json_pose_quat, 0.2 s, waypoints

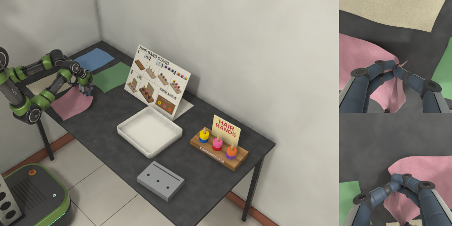R 558 -118 858, 0 0 -100, -100 8 0, 0, tips 0 1 139, 12 1 143, -12 6 145. L 558 20 858, 0 0 -100, 100 5 0, 0, tips 0 5 140, 12 -8 144, -12 -8 144. Base. Camera -278 -1570 2214, 53 50 -69, 69 -73 0
{"right": {"position": [0.558, -0.118, 0.858], "rotation": [0.001, 0.677, -0.736, -0.001], "gripper": 0.000, "thumb": [0.000, 0.001, 0.139], "index": [0.012, 0.001, 0.143], "middle": [-0.012, 0.006, 0.145]}, "left": {"position": [0.558, 0.020, 0.858], "rotation": [0.002, -0.688, -0.726, 0.001], "gripper": 0.000, "thumb": [0.000, 0.005, 0.140], "index": [0.012, -0.008, 0.144], "middle": [-0.012, -0.008, 0.144]}, "base": [0.000, 0.000, 0.000]}

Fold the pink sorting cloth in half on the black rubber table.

{"right": {"position": [0.555, -0.119, 0.859], "rotation": [-0.005, 0.677, -0.736, 0.005], "thumb": [0.000, 0.022, 0.123], "index": [0.012, -0.018, 0.132], "middle": [-0.012, -0.018, 0.130]}, "left": {"position": [0.555, 0.022, 0.858], "rotation": [0.000, -0.689, -0.724, -0.001], "thumb": [0.000, -0.019, 0.124], "index": [0.012, 0.013, 0.132], "middle": [-0.012, 0.014, 0.132]}}
